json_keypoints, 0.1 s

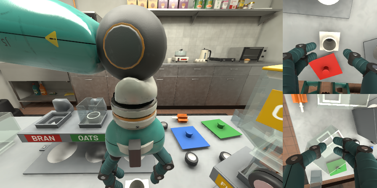R 339 -441 170, 0 20 -98, -3 98 20, 13, tips 0 -15 145, 12 14 147, -12 15 147. L 321 9 110, 0 0 -100, 4 -100 0, 53, tips 0 36 146, 12 -35 146, -12 -35 147. Base. Head 0 23. Camera 201 0 341, 92 0 -39, 0 -100 0
{"right": {"points": [339.2, -465.0, 287.6, 339.3, -456.6, 166.8, 338.4, -424.5, 173.4], "thumb": [0.0, -15.4, 145.4], "index": [11.5, 14.3, 146.9], "middle": [-11.5, 14.5, 146.7]}, "left": {"points": [320.8, 9.1, 229.8, 322.9, -28.0, 109.9, 319.9, 45.3, 109.6], "thumb": [0.0, 35.8, 145.5], "index": [11.5, -34.7, 146.4], "middle": [-11.5, -34.6, 146.9]}, "base": [0.0, 0.0, 0.000], "head": [0.000, 0.399]}

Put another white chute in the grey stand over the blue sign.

{"right": {"points": [301.1, -506.4, 269.0, 300.4, -496.0, 148.3, 299.5, -464.3, 155.5], "thumb": [0.0, -15.1, 144.9], "index": [11.5, 15.1, 146.5], "middle": [-11.5, 14.4, 146.7]}, "left": {"points": [321.0, 9.1, 229.7, 323.1, -27.9, 109.8, 320.1, 45.3, 109.6], "thumb": [0.0, 35.4, 145.3], "index": [11.5, -35.1, 146.4], "middle": [-11.5, -34.8, 146.5]}}
